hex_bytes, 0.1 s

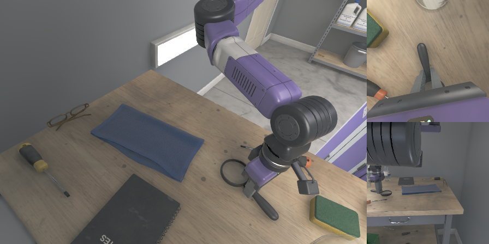R 217 486 230, 0 100 0, -84 0 -54, 17. Camera 499, 6 72 69, 100 -8 0

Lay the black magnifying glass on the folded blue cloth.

8088007E0800800800FFF
